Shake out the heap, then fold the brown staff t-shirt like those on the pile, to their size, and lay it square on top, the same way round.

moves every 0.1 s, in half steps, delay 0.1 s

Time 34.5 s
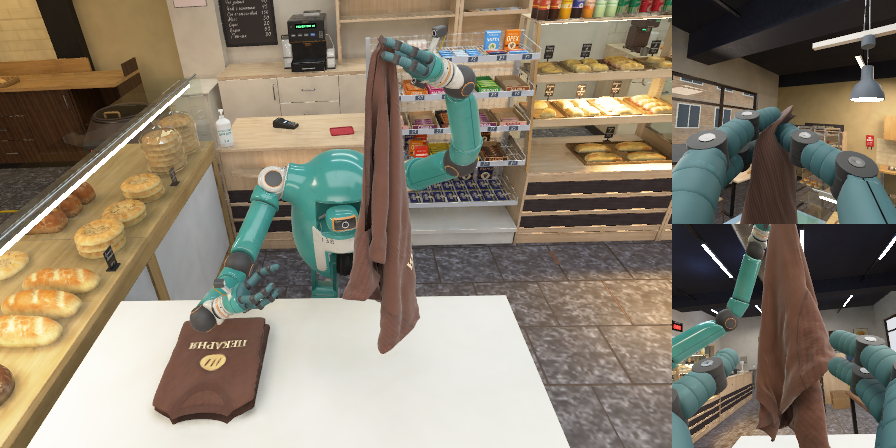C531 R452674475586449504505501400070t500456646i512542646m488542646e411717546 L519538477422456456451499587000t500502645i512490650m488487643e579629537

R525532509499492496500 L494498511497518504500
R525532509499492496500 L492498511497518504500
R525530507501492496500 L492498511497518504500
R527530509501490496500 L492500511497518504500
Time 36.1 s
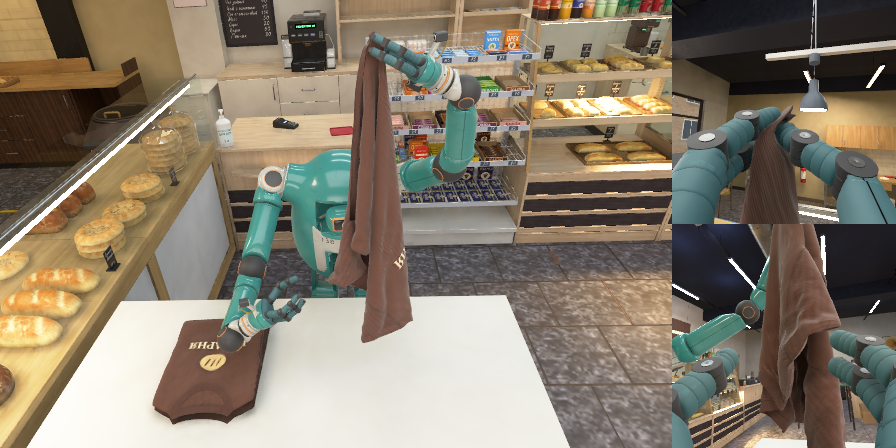C531 R462687479581443514517500402070t500456646i512543646m488543646e420720545 L516537482416450479475500597000t500502645i512490650m488487643e572630534

hold
hold
hold
hold
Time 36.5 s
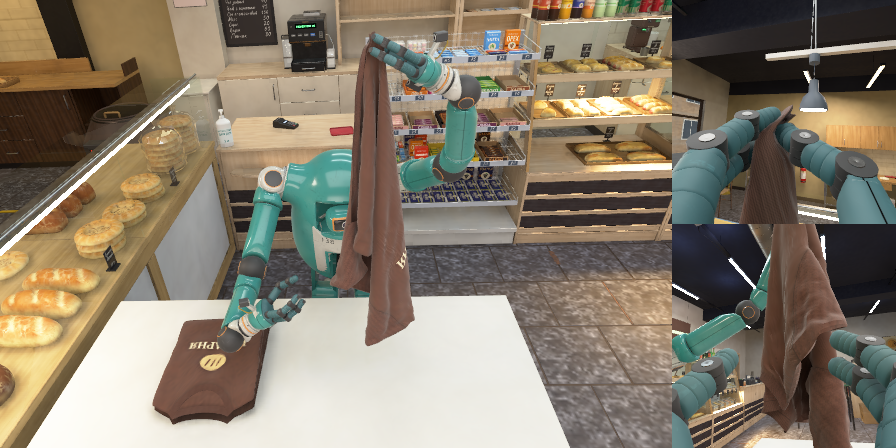C531 R462687479581443514517500402070t500456646i512543646m488543646e420720545 L516537482416450479475500597000t500502645i512490650m488487643e572630534

hold
hold
hold
hold
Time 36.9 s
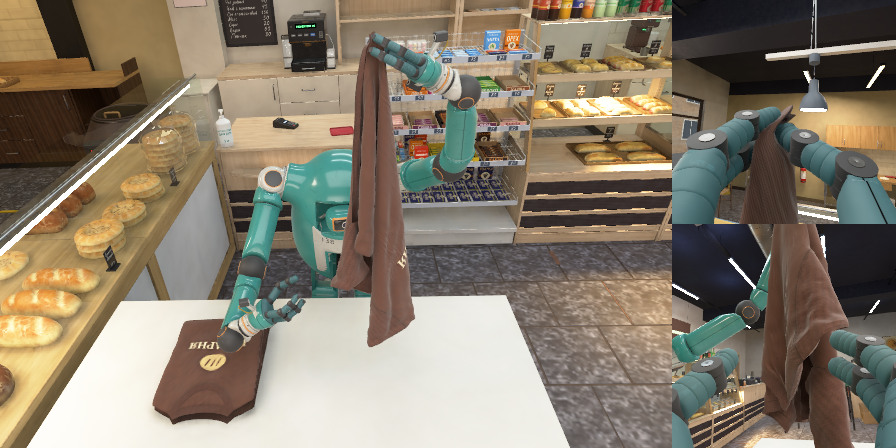C531 R462687479581443514517500402070t500456646i512543646m488543646e420720545 L516537482416450479475500597000t500502645i512490650m488487643e572630534

hold
hold
hold
hold
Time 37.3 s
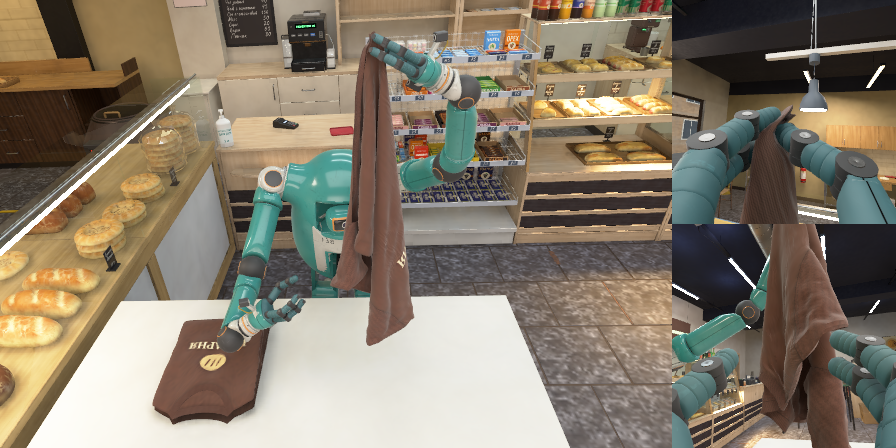C531 R462687479581443514517500402070t500456646i512543646m488543646e420720545 L516537482416450479475500597000t500502645i512490650m488487643e572630534

hold
hold
hold
hold
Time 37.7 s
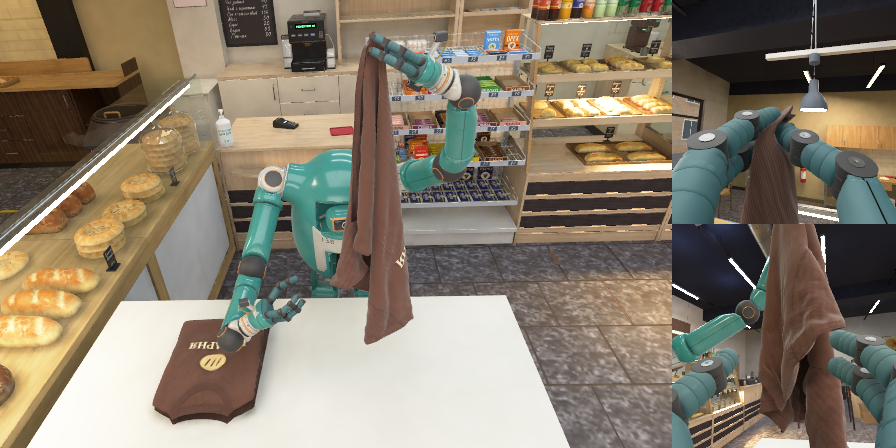C531 R462687479581443514517500402070t500456646i512543646m488543646e420720545 L516537482416450479475500597000t500502645i512490650m488487643e572630534

hold
hold
hold
hold
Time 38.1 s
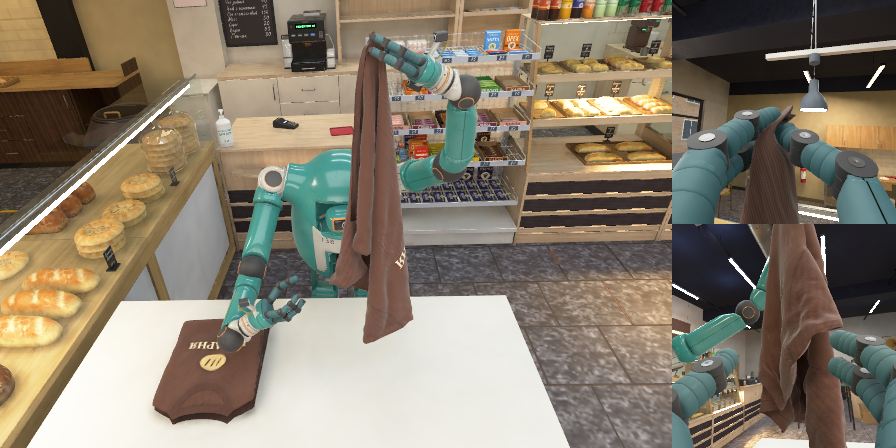C531 R462687479581443514517500402070t500456646i512543646m488543646e420720545 L516537482416450479475500597000t500502645i512490650m488487643e572630534

hold
hold
hold
hold
hold
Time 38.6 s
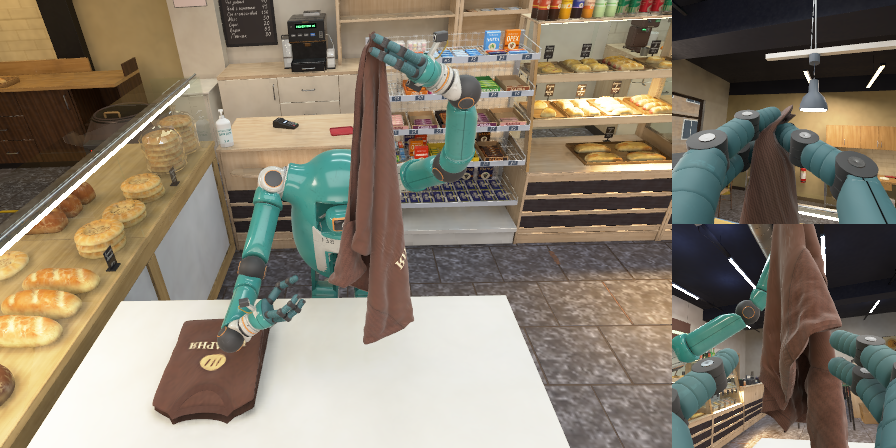C531 R462687479581443514517500402070t500456646i512543646m488543646e420720545 L516537482416450479475500597000t500502645i512490650m488487643e572630534

hold
hold
hold
hold
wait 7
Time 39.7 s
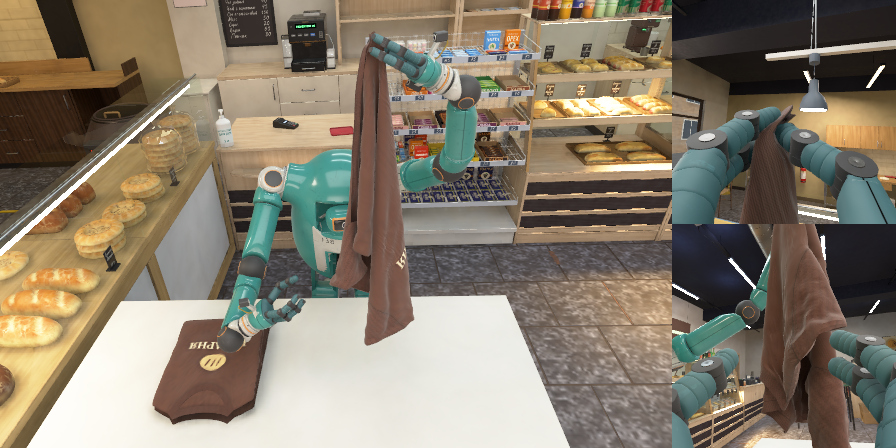C531 R462687479581443514517500402070t500456646i512543646m488543646e420720545 L516537482416450479475500597000t500502645i512490650m488487643e572630534

hold
hold
hold
hold
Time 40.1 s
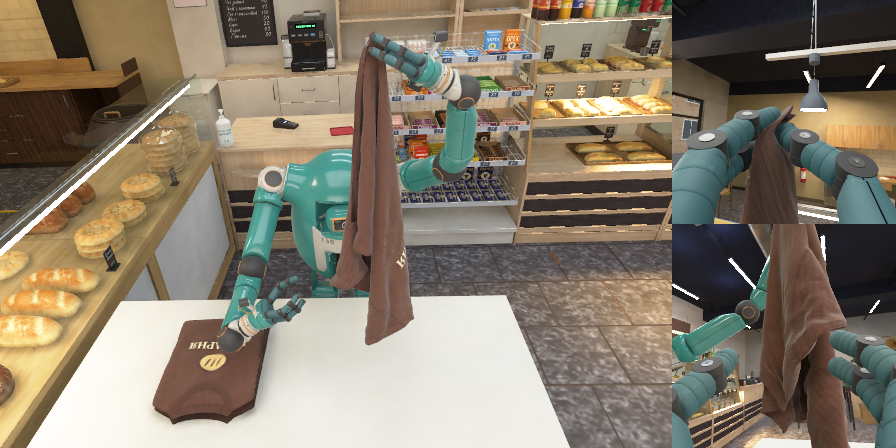C531 R462687479581443514517500402070t500456646i512543646m488543646e420720545 L516537482416450479475500597000t500502645i512490650m488487643e572630534

R532502502501498494500t500502500i500497500m500497500
R566502504503498486500t500505500i500495500m500495500
R580504507503496484500i500495500m500495500
R578502507503496484500t500505500i500495500m500495500
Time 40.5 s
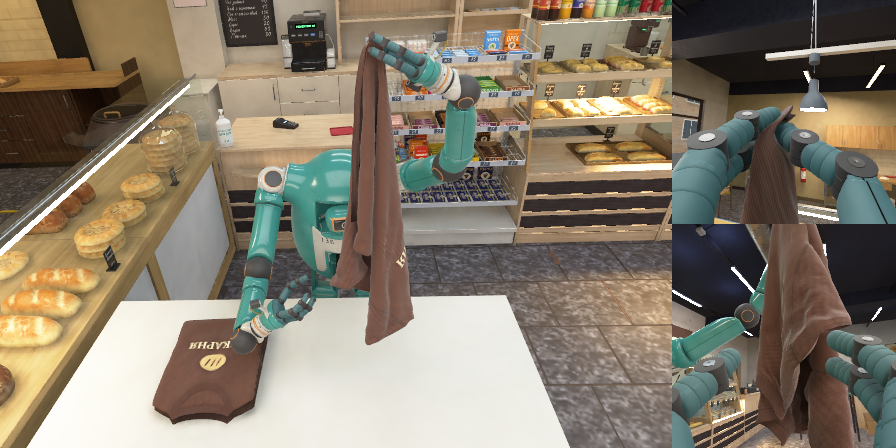C531 R473687480576437515519500402063t500459646i512539646m488539646e428723545 L516537482416450479475500597000t500502645i512490650m488487643e572630534

R578502507503498486500i500498500m500498500
R576502508505498487500t500512498i500491499m500491499
R565494510t500504500i500497500m500497500
R553484510t500499500i500501500m500501500
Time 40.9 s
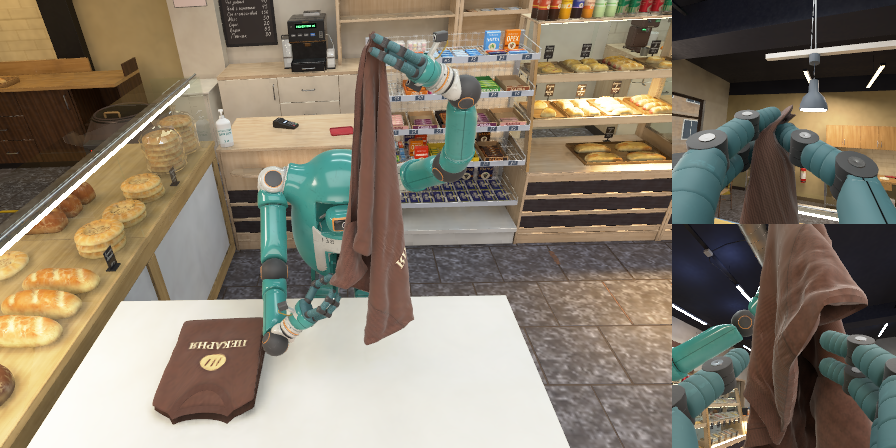C531 R489687481569429515521500402048t500468645i512533646m488533646e439725547 L516537482416450479475500597000t500502645i512490650m488487643e572630534

R547480509i500503501m500503501
R545482508i500502500m500502500e516500503
R529488507e508500501
Re502500500
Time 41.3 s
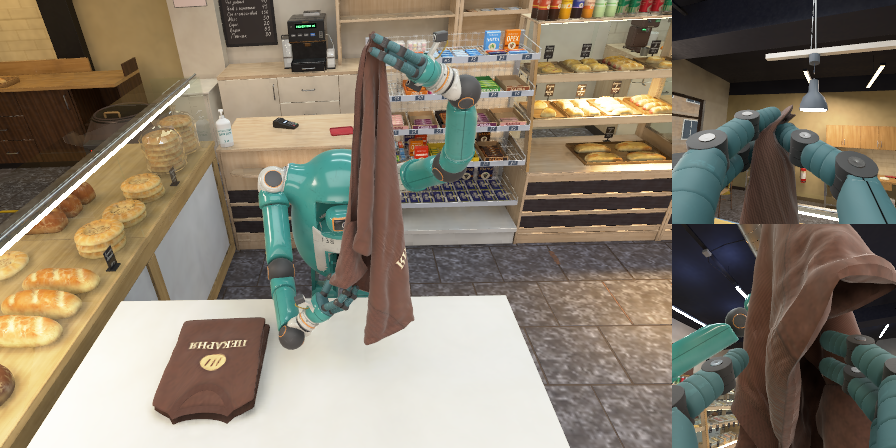C531 R498683483569430515521500402055t500464645i512535646m488535646e443725548 L516537482416450479475500597000t500502645i512490650m488487643e572630534

hold
hold
hold
hold
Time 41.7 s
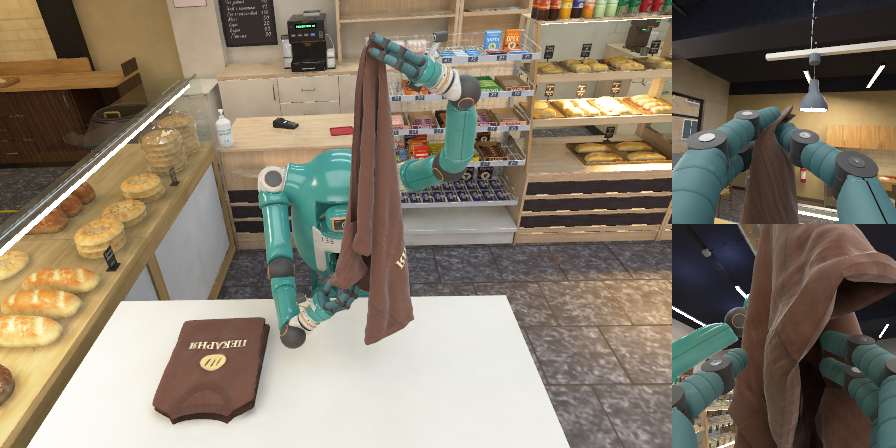C531 R498683483570430515521500402055t500464645i512535646m488535646e443726548 L516537482416450479475500597000t500502645i512490650m488487643e572630534

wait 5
Rt500502500i500498500m500498500
Rt500505500i500495500m500495500
hold
Rt500505500i500495500m500495500
Rt500505500i500495500m500495500
Rt500505500i500495500m500495500
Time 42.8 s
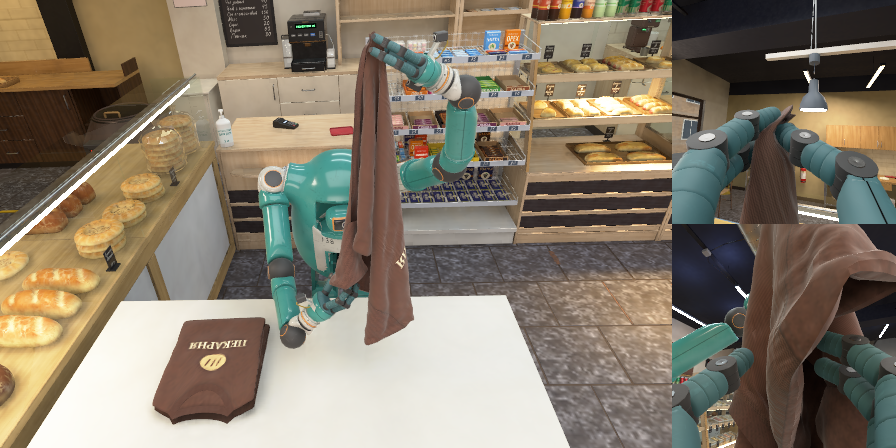C531 R498683483570430515521500402044t500469645i512530646m488530646e443726548 L516537482416450479475500597000t500502645i512490650m488487643e572630534

Rt500505500i500495500m500495500
Rt500505500i500495500m500495500
Rt500505500i500495500m500495500
Rt500505500i500495500m500495500
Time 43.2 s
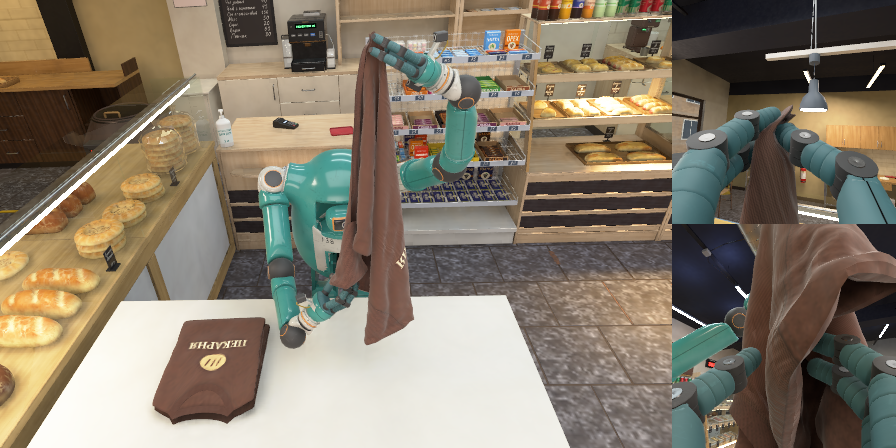C531 R498683483570430515521500402032t500475645i512524646m488524646e443726548 L516537482416450479475500597000t500502645i512490650m488487643e572630534

Rt500505500i500495500m500495500
Rt500504500i500495500m500495500
Rt500505500i500495500m500495500
Rt500504500i500495500m500495500
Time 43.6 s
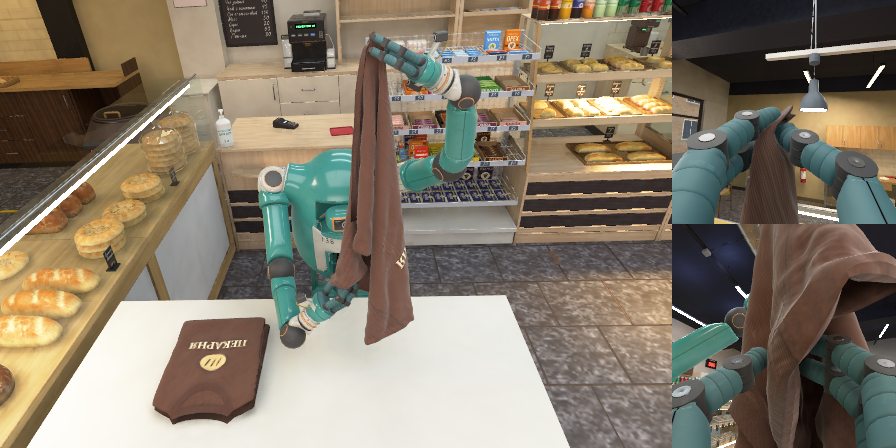C531 R498683483570430515521500402020t500481645i512518646m488518646e443726548 L516537482416450479475500597000t500502645i512490650m488487643e572630534

Rt500504500i500495500m500495500
Rt500504500i500495500m500495500
Rt500504500i500495500m500495500
Rt500504500i500495500m500495500
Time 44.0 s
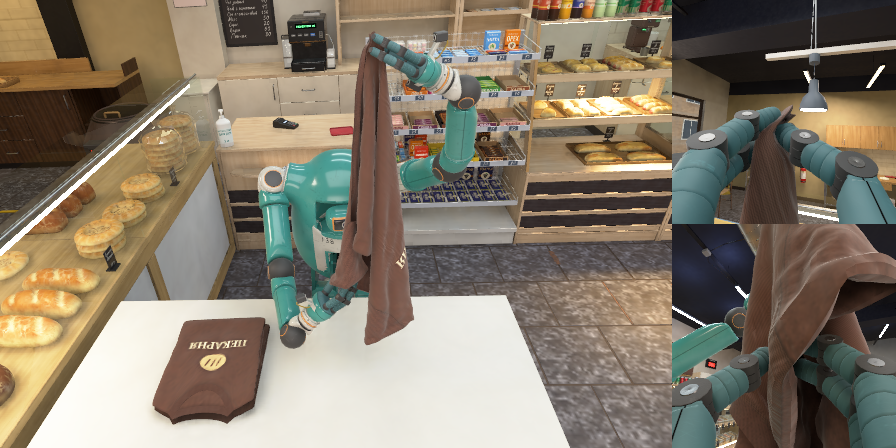C531 R498683483570430515521500402010t500486645i512513647m488513647e443726548 L516537482416450479475500597000t500502645i512490650m488487643e572630534

Rt500504500i500495500m500495500
Rt500504500i500495500m500495500
Rt500504500i500495500m500495500
Rt500505500i500495500m500495500
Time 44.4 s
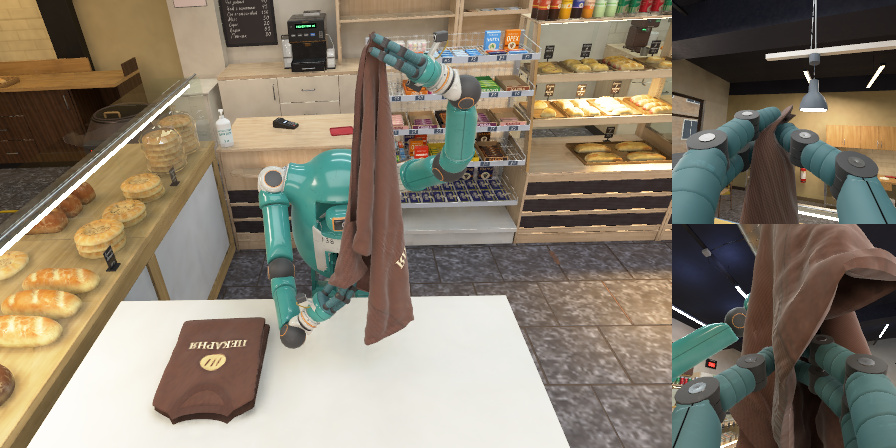C531 R498683483570430515521500402001t500490645i512508647m488508647e443726548 L516537482416450479475500597000t500502645i512490650m488487643e572630534

Rt500506500i500494500m500494500
Rt500502499i500495499m500495499
Rt500512494i500490495m500489495
Rt500524487i500481490m500481490
Rt500532481i500475486m500474486
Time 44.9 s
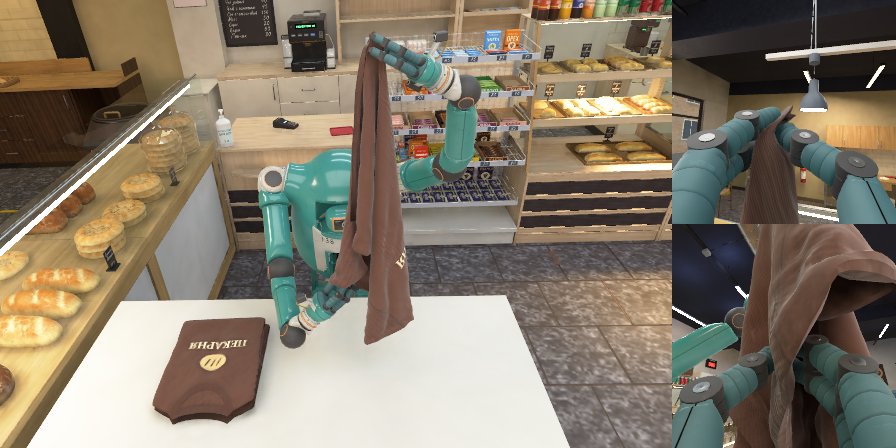C531 R498683483570430515521500402000t500491646i512505648m488505648e443726548 L516537482416450479475500597000t500502645i512490650m488487643e572630534

Rt500531481m500475486
hold
hold
hold
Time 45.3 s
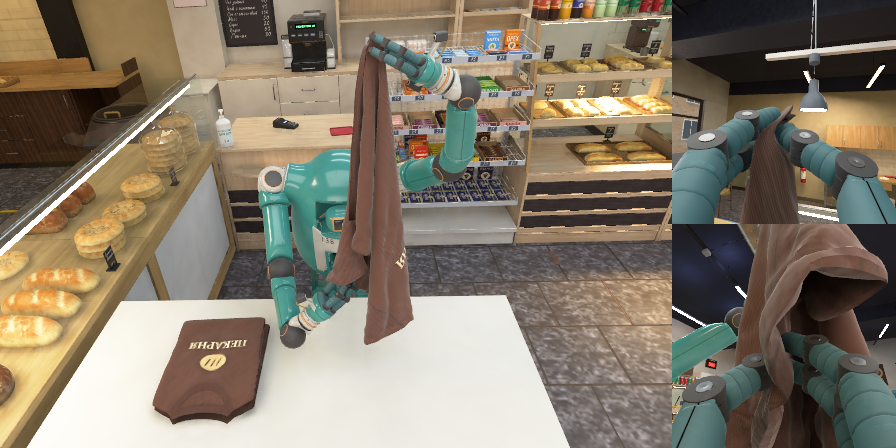C531 R498683483570430515521500402000t500493646i512505647m488504647e443726548 L516537482416450479475500597000t500502645i512490650m488487643e572630534

hold
hold
hold
hold
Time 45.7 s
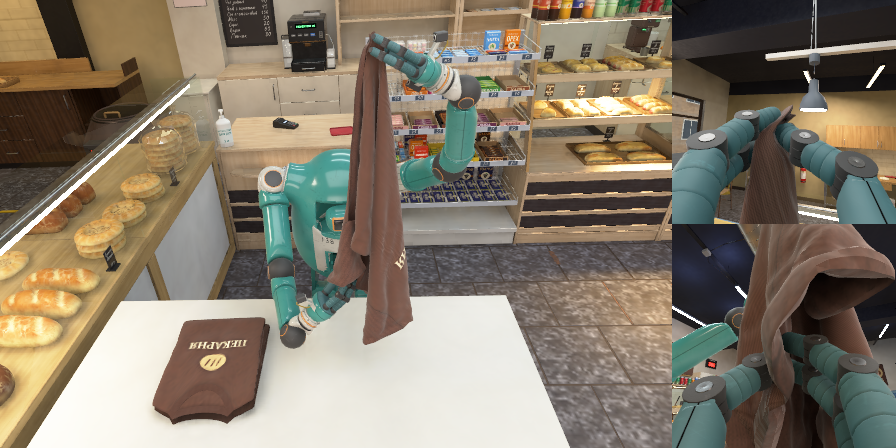C531 R498683483570430515521500402000t500493646i512505647m488504647e443726548 L516537482416450479475500597000t500502645i512490650m488487643e572630534

hold
hold
hold
hold
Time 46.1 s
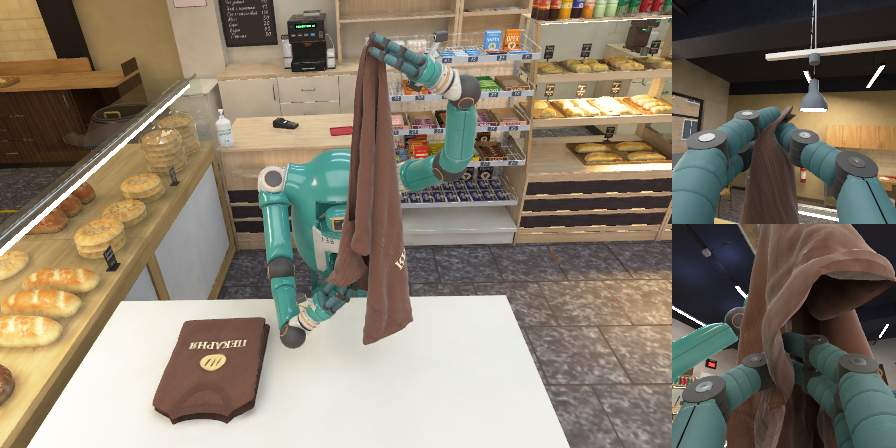C531 R498683483570430515521500402000t500493646i512505647m488504647e443726548 L516537482416450479475500597000t500502645i512490650m488487643e572630534

hold
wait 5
R483484493499506504500 L524506490501496496500
R464468485499512508500 L548512481503492494500
R457462482500514510500 L559514479503488493500
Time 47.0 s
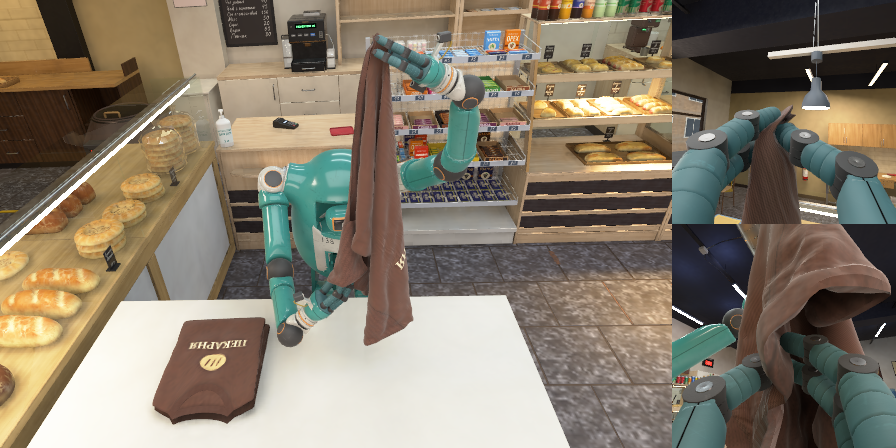C531 R494680481572432512517500401000t500493646i512505647m488504647e440726548 L521538480416452476472500596000t500502645i512490650m488487643e575629535

R457462482500514512500 L557518478503488493500
R456462484500514512500 L557516478503488493500
R456462484500514510500 L557516476503488493500
R456462484500512510500 L557514478503490493500
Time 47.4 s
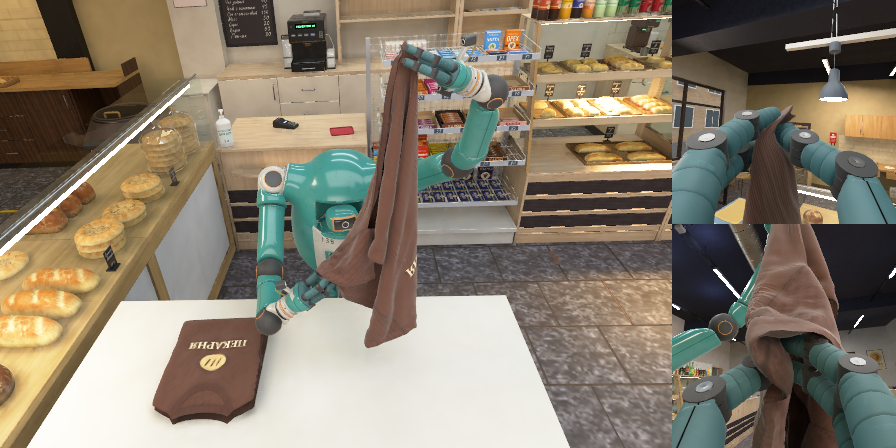C531 R485672478579438504506501400000t500493646i512505647m488503647e431725547 L533542475416457467464499593000t500502645i512490650m488487643e580628538

R456460484500512510500 L557516478503490493500
R457460482500514510500 L557516480503488493500
R459462482500514510500 L557516478503488493500
R460464484498514510500 L553514479503490493500
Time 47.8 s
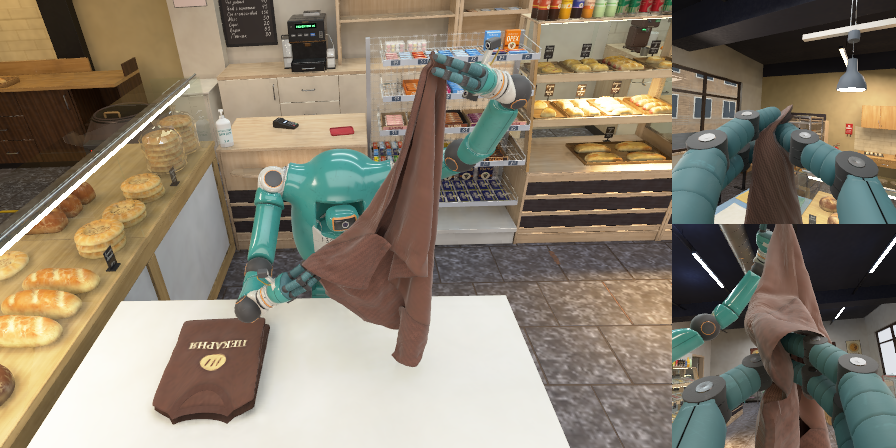C531 R476663474584445496496502400000t500493646i512505647m488503647e423721546 L546546470417463459456499590000t500502645i512490650m488487643e582624541

R462466487498512510500 L541512485503492493500
R473476491501508506500e468484496 L520508493
R489490496
hold
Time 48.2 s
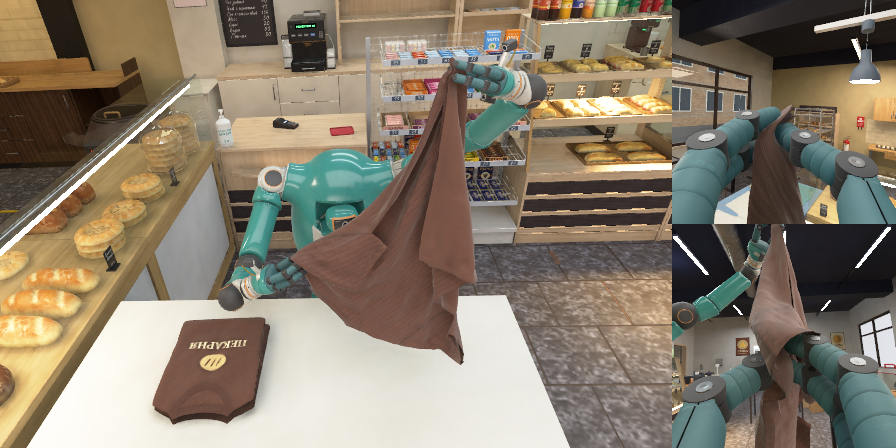C531 R470659472586449491490501400000t500493646i512505647m488503647e417718545 L551548468417466455453500588000t500502645i512490650m488487643e578617546

hold
hold
hold
Le507508497
